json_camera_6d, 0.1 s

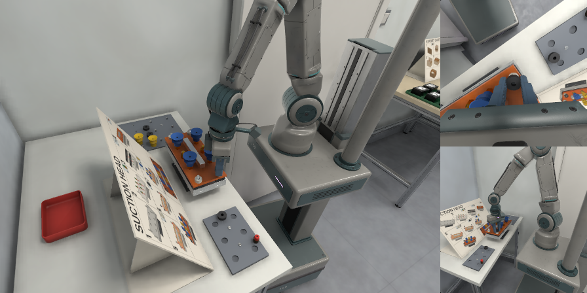R -3 63 736, -7 77 63, -1 63 -77, 24. Base. Camera 621, 7 -77 -63
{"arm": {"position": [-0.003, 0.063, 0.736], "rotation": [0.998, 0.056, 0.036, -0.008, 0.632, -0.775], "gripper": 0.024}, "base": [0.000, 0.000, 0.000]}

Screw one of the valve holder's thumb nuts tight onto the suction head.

{"arm": {"position": [-0.003, 0.063, 0.736], "rotation": [0.861, 0.363, -0.356, -0.504, 0.520, -0.689], "gripper": 0.000}, "base": [0.000, 0.000, 0.000]}
